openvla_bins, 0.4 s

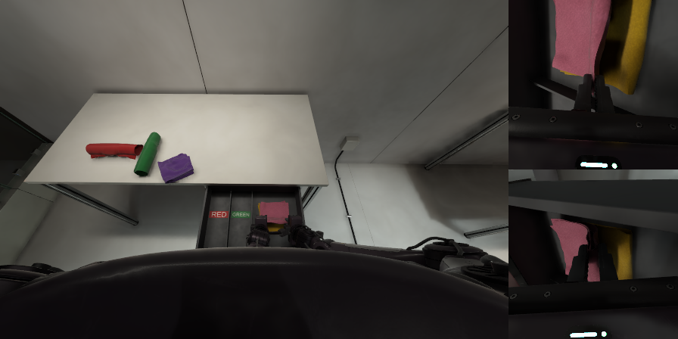R 159 250 833, -13 -2 99, 0 100 2, 13. L 42 249 833, 12 -2 99, 1 100 2, 4. Base. Head 0 58. Camera 1641, 0 -53 -85

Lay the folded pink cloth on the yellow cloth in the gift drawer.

128 145 133 110 129 127 19 128 145 134 110 128 128 10 128 128 128 128 128
